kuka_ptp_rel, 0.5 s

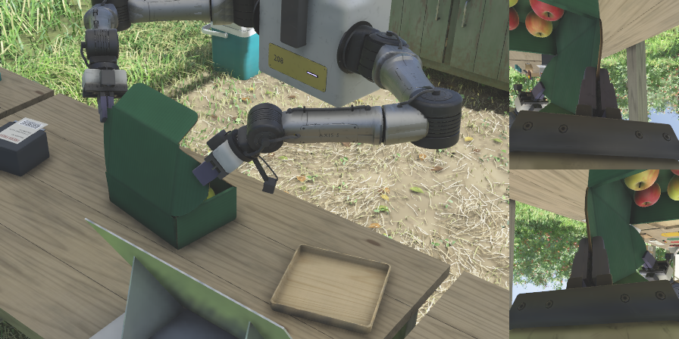R joints 87 42 -81 101 87 -52 -10, 600 -102 998, 40 60 -70, -90 41 -16, 2. L joints 102 58 -102 103 106 -42 -27, 592 234 997, 43 -57 -70, 87 46 17, 2. Torso joints 230. Base. Camera 1420 1267 1846, -58 -62 -54, -74 68 1

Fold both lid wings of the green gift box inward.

R: PTP_REL {A1 -0.34, A2 -1.18, A3 -1.19, A4 9.69, A5 -24.87, A6 -5.93, A7 38.86}
R: GRIP(3.4)
L: PTP_REL {A1 3.17, A2 0.45, A3 -4.58, A4 11.58, A5 -33.07, A6 1.88, A7 48.97}
L: GRIP(3.1)
SET_torso({t1 1.4})
